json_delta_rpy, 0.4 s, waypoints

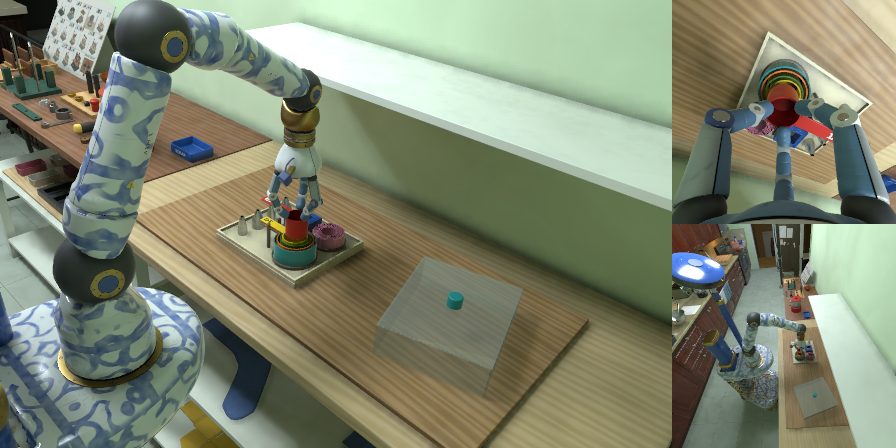R 482 11 1005, 0 1 -100, -1 100 1, 31, tips 0 -23 146, 20 11 147, -22 12 146. Base. Camera -216 -694 1585, 65 55 -52, 68 -73 6

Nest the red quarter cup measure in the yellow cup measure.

{"arm": {"position": {"x": -4.0, "y": 1.0, "z": -2.0}, "rotation": {"roll": 1.9, "pitch": -3.3, "yaw": -1.0}, "grip": 0.12, "thumb": {"thumb_x": 0.0, "thumb_y": 7.8, "thumb_z": -2.9}, "index": {"index_x": -11.9, "index_y": -6.4, "index_z": -5.1}, "middle": {"middle_x": 11.4, "middle_y": -6.0, "middle_z": -4.6}}}
